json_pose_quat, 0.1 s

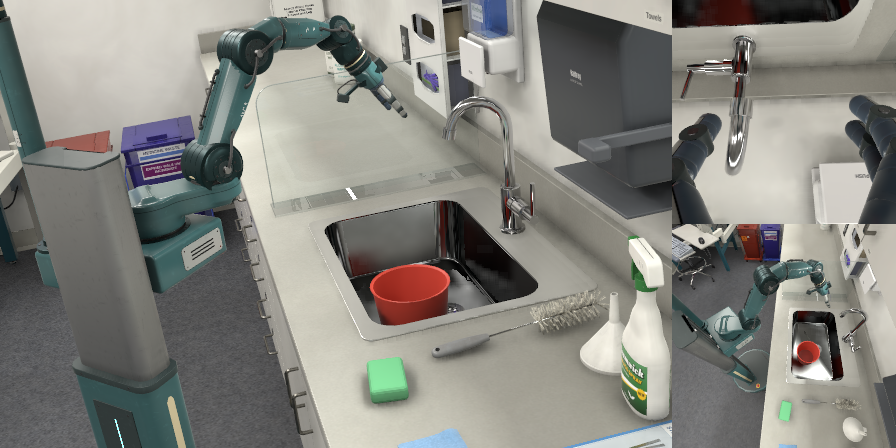R 601 -274 319, 39 -38 -84, 70 71 0, 85, tips 0 -50 122, 10 49 123, -10 49 123. Camera -1004 -1237 847, 74 54 -39, 54 -83 -13
{"arm": {"position": [0.601, -0.274, 0.319], "rotation": [0.262, 0.362, 0.888, -0.109], "gripper": 0.085, "thumb": [0.000, -0.050, 0.122], "index": [0.010, 0.049, 0.123], "middle": [-0.010, 0.049, 0.123]}}

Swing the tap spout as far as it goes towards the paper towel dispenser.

{"arm": {"position": [0.608, -0.277, 0.316], "rotation": [0.269, 0.361, 0.886, -0.112]}}
